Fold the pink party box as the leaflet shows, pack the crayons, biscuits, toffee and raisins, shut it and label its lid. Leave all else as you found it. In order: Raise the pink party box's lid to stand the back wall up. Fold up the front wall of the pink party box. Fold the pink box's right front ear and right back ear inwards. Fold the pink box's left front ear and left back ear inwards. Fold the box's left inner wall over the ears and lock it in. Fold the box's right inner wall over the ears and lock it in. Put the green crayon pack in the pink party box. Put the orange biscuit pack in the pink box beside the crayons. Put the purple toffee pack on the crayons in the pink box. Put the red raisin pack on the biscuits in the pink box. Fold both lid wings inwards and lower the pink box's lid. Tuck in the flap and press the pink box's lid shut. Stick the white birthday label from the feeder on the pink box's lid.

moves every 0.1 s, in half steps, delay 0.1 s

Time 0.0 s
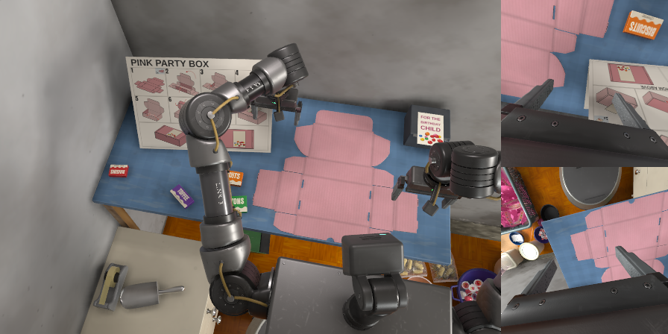C562 R593745356500600500402500520110e652677335 L508762430500600500402500520110e466689385

hold
R500498500 L500496500
R500490500e500490500 L500490500e500490500
R500480500e500480500 L500480500e500480500
R500468498e500468500 L500470498e498468500
R500460498e500460500 L500460498e500462500
R500452500e500454498 L500450500e500454500
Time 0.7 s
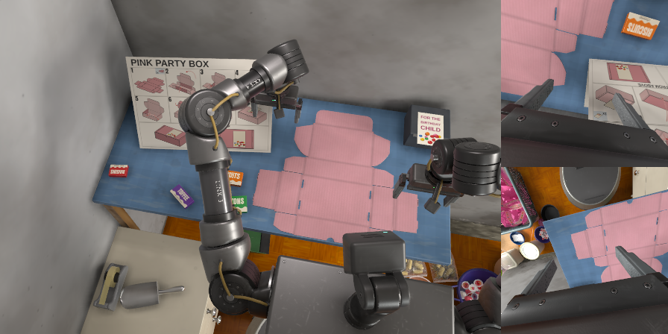C562 R593741356500600500402500520110e652673335 L508758430500600500402500520110e466686385

R500444500e498450496 L500444500e504450498
R500448500e498452498 L500448500e502452498
R500454500e500456498 L500454500e502454498
R500460500e500458500 L500460500e500458500
R500458500e500456500 L500458500e500458500
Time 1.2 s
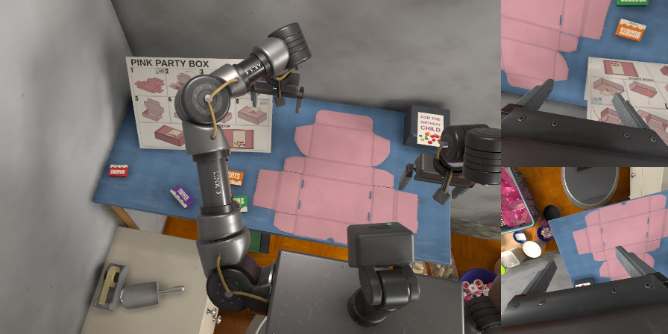C562 R593728356500600500402500520110e652661334 L508745429500600500402500520110e467673384

R500456500e500456500 L500456500e500458500
R500456500e500458500 L500458500e500458500
R500458500e500458502 L500460500e500458500
R500460498e500458502 L500458500e498458500
R500456500e500456500 L500454500e500456500
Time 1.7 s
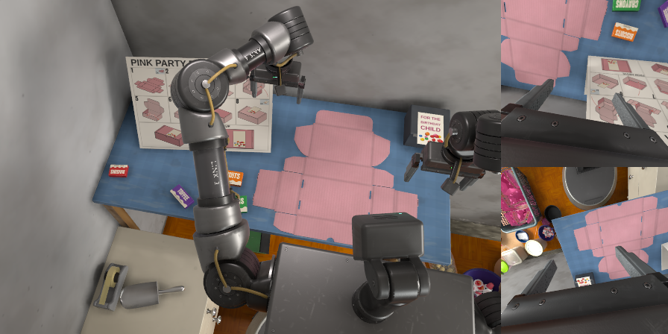C562 R593717356500600500402500520110e652650334 L508734429500600500402500520110e467662384

R500456500e500456500 L500456500e500456500
R500456500e500456500 L500456498e500456500
R500456498e500456500 L500456498e500456500
R500456500e500456500 L500456500e500458500
R500458500e500458500 L500458500e500458500
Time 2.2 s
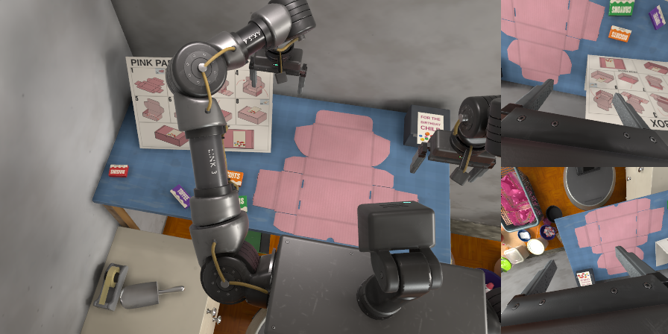C562 R593705356500600500402500520110e652639334 L508722429500600500402500520110e467651384

R500460500e500460502 L500460500e500460500
R500460500e500460500 L500460500e500460500
R500458500e500458500 L500458500e500458500
R500456500e500458500 L500458500e500458500
R500458498e500458500 L500458500e500458500
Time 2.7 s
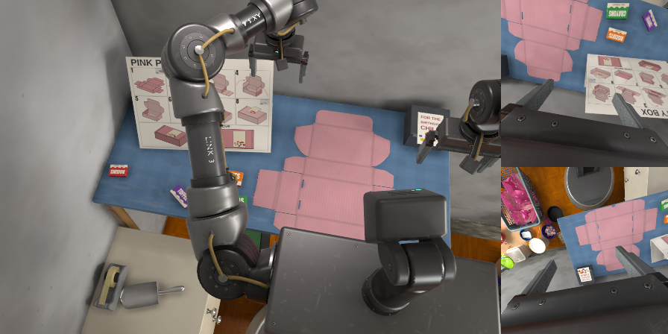C562 R593695356500600500402500520110e652628334 L508712430500600500402500520110e467640384

R500462498e500460502 L500462500e498460502
R500472500e502464506 L500470500e496464504
R500480500e502476506 L500480500e496476504
R500492500e500490502
hold
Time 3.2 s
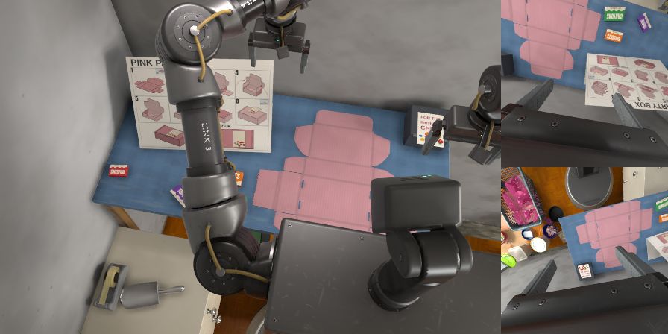C562 R593686356500600500402500520110e652618335 L508703430500600500402500520110e466631385

hold
hold
L500498498
R500502500500502500460 L502500498500506500500
R500512502502508500460e504498496 L508512502500534498500e506484490
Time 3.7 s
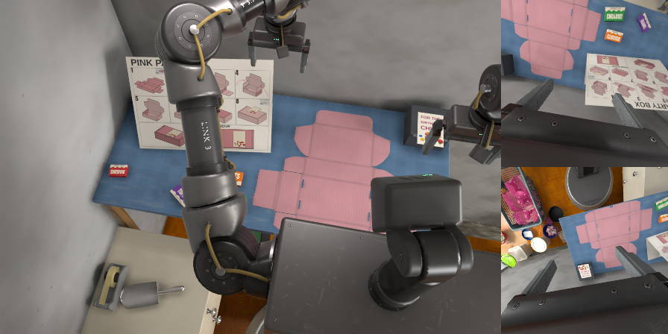C562 R593686356500600500402500520110e652618335 L508703430500600500402500520110e466631385

R500526504506516502460e508498490 L516524505500564496500e511476486
R500538504508522504460e513498489 L520530505502580494500e508488494
R502544504508526504464e510502492 L522532505502582494500e502508504
R502548504508528504500e508502494 L520532505502582494500
R500550506510530504500e506504498 L518532507502582492500
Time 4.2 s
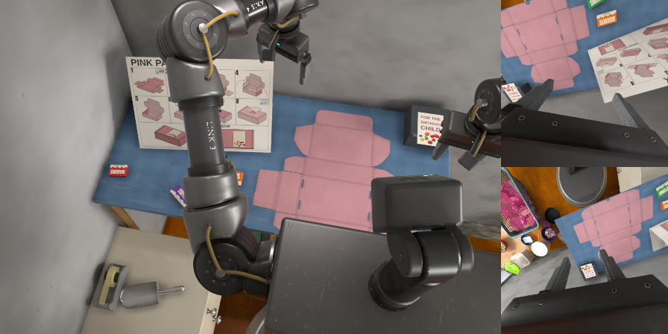C562 R593693357499600505406497534047e654618334 L512709430503600500425503567110e468629384

R500550506510530506500e508510506 L518532507504582492500e497518512
R500550504510530506500 L520532505506584492500e497522514
R500552506508532508500 L522532505508584494500e499524514
R498552506508532508500 L522532505508582494500e501528516
R494550508510530508500 L520532507508580494500e499528516
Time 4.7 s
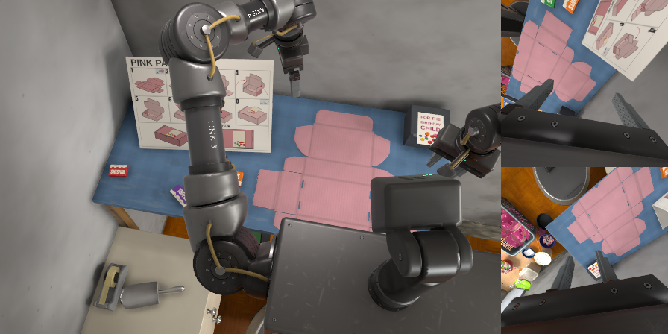C562 R593707358496599513419489558040e655622337 L517717432509600499492501600110e469634387

R488548509510530508500 L520530507508580492500e504518510
R480546509510532510500 L518532505510584492500e506518510
R474544509508532510500e468516533 L520532505510582492500e503524512
R471542511508530510500e449486520 L520530505512582493500e504522510
R467538513508530510500e432464509 L520530505512582493500e503524512
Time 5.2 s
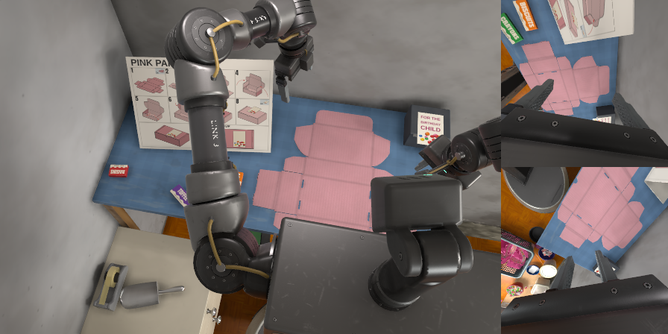C562 R589719361493597523440478577040e651628345 L522726433514599498561493579110e470640390

R465534512508530510500e429470513 L518532505514582493500e506522510
R461532510507528512500e439496525 L520532505514582493500e508520510
R461534512507528512500e446514534 L520532505516582493500e505522512
R465534514507526512500e446522536 L522530507516580493500e506522510
R465534514507526514500e446524534 L522532507516580493500e506526510
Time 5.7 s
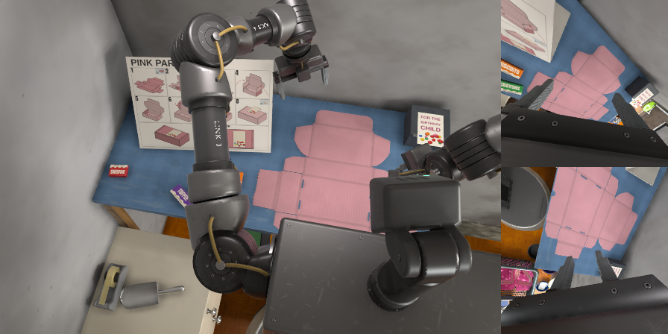C562 R580729364491595531465468588040e634625351 L527734435519598498597481516110e471645393

R463532512507526514500e444524531 L522530505518580493500e508524510
R461534510505526514500 L520532503518580491500e504530510
R461534510505526514500 L520530505518580491500e506526508
R463534512505526514500e446540532 L520532507520580493500e508526506
R463534514507526514500e447542530 L522530505522580493500e510522510
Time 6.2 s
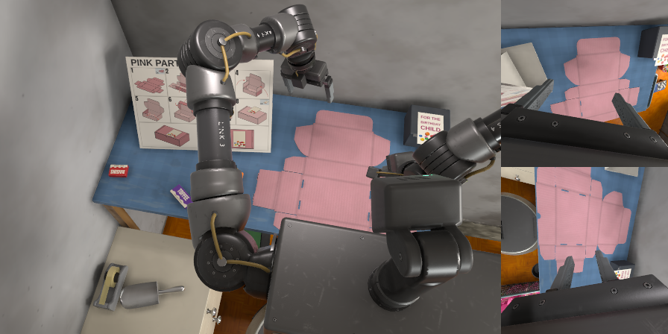C562 R571738367487591539491460591040e619632359 L533742436525597497581478446110e473652395

R465532512505524514500 L522532505522580491500e508526508
R468530509505522514500 L520532505522580491500e508530508
R472526509505520512500 L520532505524580491500e512530509
R476522507504516510500 L518530505522574493500e510528506
R486512505 L512518503514548495500
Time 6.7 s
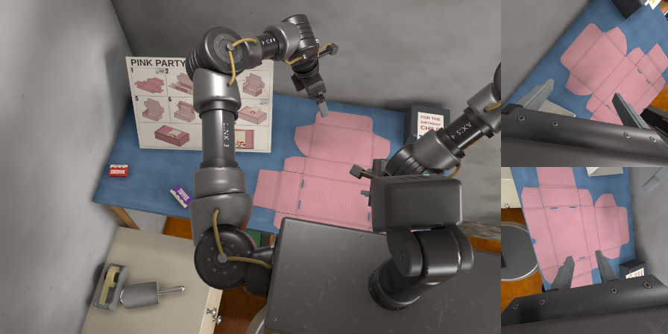C562 R562746370485588546516456589040e606641365 L538751438530595497522490403110e476659398

L506506500506518498500
R502498498500500502500
hold
R500500498500500500500
hold
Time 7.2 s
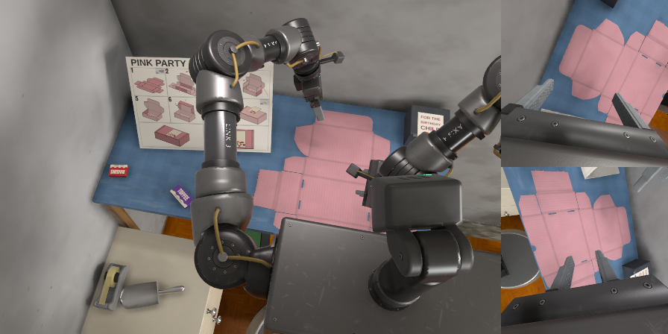C562 R560748371484587547521457588040e604642366 L540753438531595497501497400110e477661398

hold
B499500501
B492500505
B481500511
B476500514
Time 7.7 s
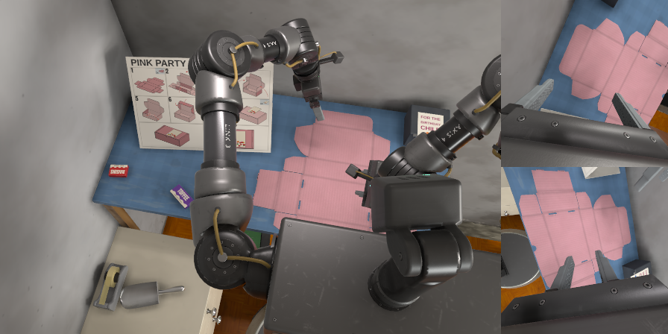C562 R560748371484587547520457588040e603643365 L539754438531595497502496400110e476661397

B482500511
hold
hold
hold
hold
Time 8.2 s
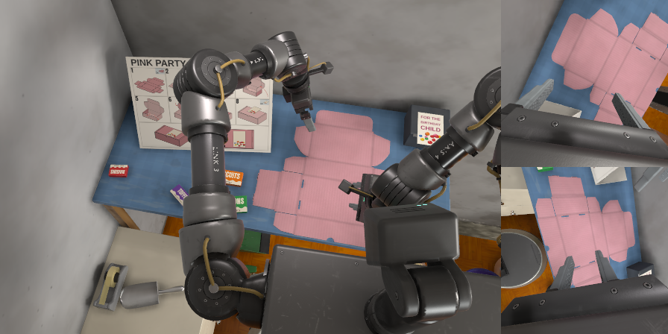C562 R555748363483587547517456588040e599642360 L532752429531595499505497400110e471661388

hold
hold
hold
hold
hold
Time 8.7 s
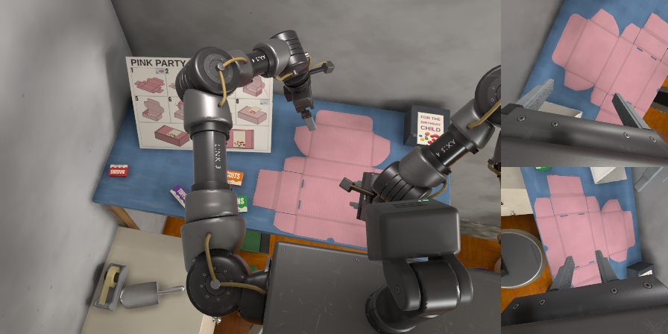C562 R555748363483587547518456588040e600643360 L533753430531595498505497400110e471661388

hold
R500540498 L500538498
R498582498e491596533 L500580498
R500608502e503638540 L500610504
R501606508e523652534 L501608510e511586509
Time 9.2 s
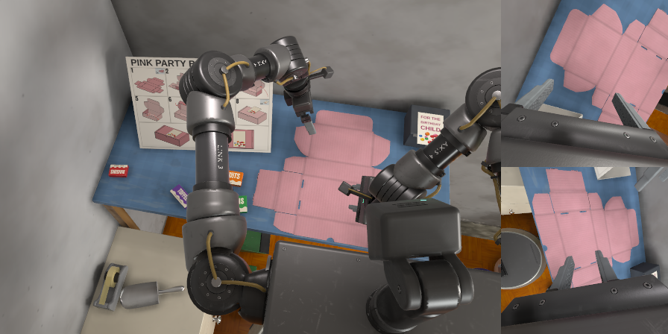C562 R556756363483587546517456588040e599652363 L533761430531595498505497400110e473667389

R504600504e528638522 L502602504
R504586498e521604508 L500586498
R500550496502502500500e506560502 L500548498
Re500524498
hold
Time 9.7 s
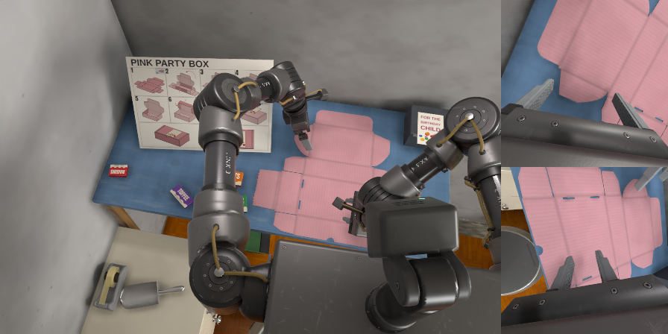C562 R556779365483587546518456588040e603681368 L533784431531595498504496400110e476685390

hold
hold
hold
hold
hold
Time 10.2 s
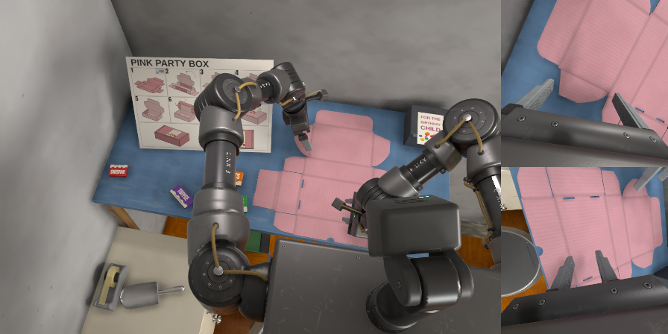C562 R556779365483587547518456588040e603682368 L533784431531595498505496400110e477685390

hold
R502510506500500500460 L500508502499502508500
R503520512 L498518502499504516500
R503538510 L500522502500506522500e556518496
R504550504 L498522502500506524500e561526495
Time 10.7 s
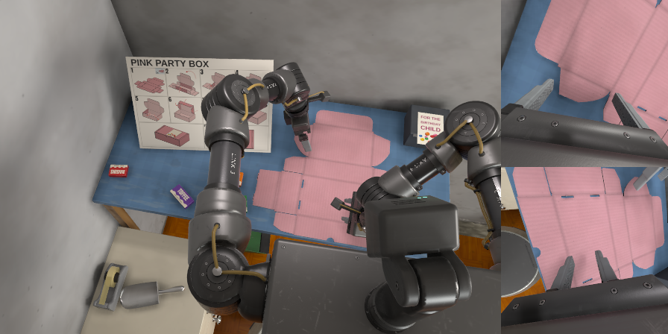C562 R556781366483587547518456588032e605684368 L533786431524597497503496400110e481685390

R502548498 L498520502500506522500e565530493
R500536498 L498522502498506522500e571532486
R498524498 L498522502498506522500e578534482
R500520498e514530495 L498522500500506522500e574534480
R500518500e523534494 L500516502501504516500
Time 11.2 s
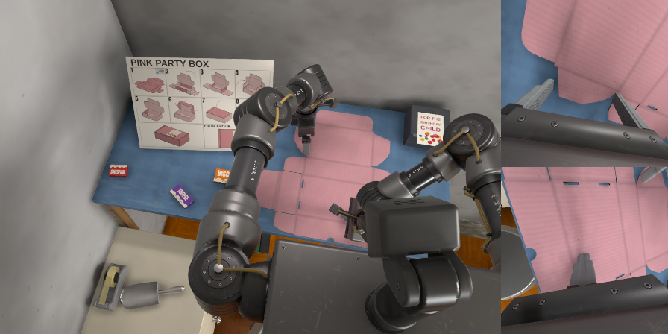C562 R556791366483587547518456588000e608694367 L532792432505600495498495400110e498693387

R502522500e523536492 L500516500
R502520500e514526495
Re506516496 L500506502500500502500
L500504502
hold
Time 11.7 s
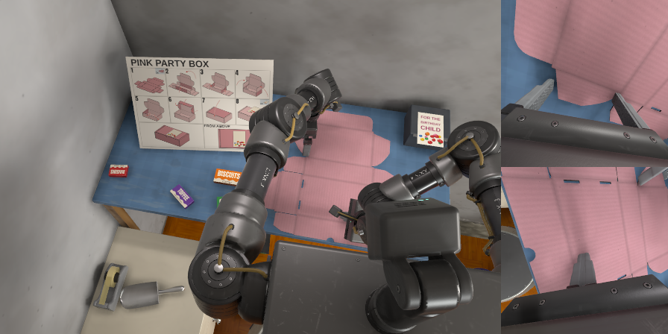C562 R556793366483586548518455587000e612699366 L532794432499600496497496400110e506697384

hold
R500520500 L500506496
L503508490
L505506484
L506504480e486500503
